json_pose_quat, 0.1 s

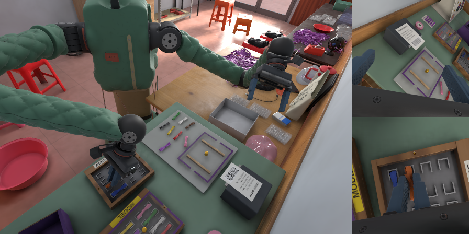R 743 -14 45, 29 -38 -88, -80 -60 0, 11. L 616 519 234, 75 -40 -53, -32 -92 24, 110. Camera 1037 120 655, -67 14 -73, 15 99 6
{"right": {"position": [0.743, -0.014, 0.045], "rotation": [0.110, 0.867, -0.432, 0.221], "gripper": 0.011}, "left": {"position": [0.616, 0.519, 0.234], "rotation": [0.185, 0.869, -0.089, 0.450], "gripper": 0.110}}

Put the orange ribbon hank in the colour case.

{"right": {"position": [0.743, -0.013, 0.038], "gripper": 0.000}, "left": {"position": [0.616, 0.520, 0.234]}}
